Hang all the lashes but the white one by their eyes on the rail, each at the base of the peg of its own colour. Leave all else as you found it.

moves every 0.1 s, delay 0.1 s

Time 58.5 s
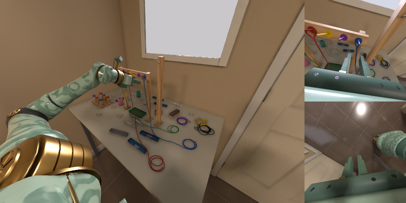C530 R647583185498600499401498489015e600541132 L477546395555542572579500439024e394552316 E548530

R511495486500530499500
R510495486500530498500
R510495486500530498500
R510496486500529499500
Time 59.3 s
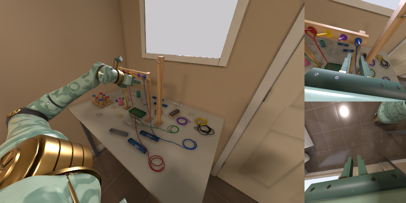C530 R655579174500600500421500561015e599540131 L477546395555542572579500439024e394552316 E548530

hold
R500500500500500500500
B497504507
B492510521
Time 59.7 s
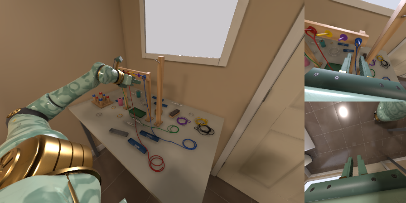C530 R655579174500600500421500562015e599540131 L477546395555542572579500439024e394552316 E548530

R497498501 B485517537
B480523550
B475528561
B472531569
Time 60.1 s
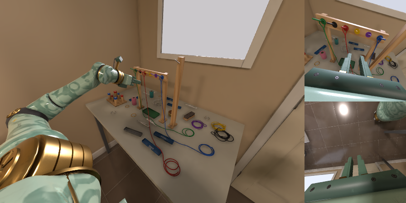C530 R655579174500600500421500562015e598540131 L477546395555542572580500439024e394552315 E548530

B470532573
B470532574
B471531571
B474529564
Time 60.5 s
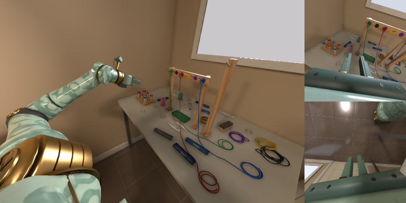C530 R655579174500600500421500562015e599540131 L477546395555542572579500439024e394552315 E548530

B478525553
B483519541
B490512526
B496505512
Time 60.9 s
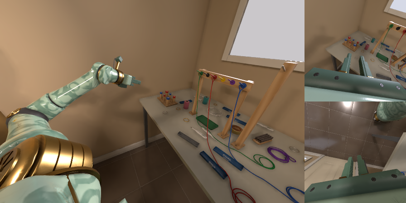C530 R655579174500600500421501562015e600540131 L477546395555542572579500439024e395552315 E548530

B501501505
B506500507
B511500511
B514500517
